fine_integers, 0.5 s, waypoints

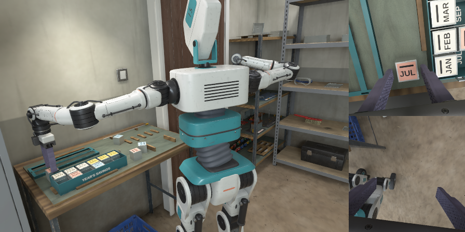R 288 -330 219, 0 0 -100, 0 -100 0, 128. L 213 724 74, 0 0 -100, -92 -40 0, 59. Base. Camera -864 523 566, 89 -34 -29, -37 -93 -6
28820,-33030,21892,-31406,11,2,12800,21311,72395,7395,26267,-17212,-7,5921,0,0,0

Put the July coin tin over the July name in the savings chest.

28827,-33021,21895,-31407,10,2,12800,21270,72389,5977,26264,-17212,-11,5921,-2,2,1
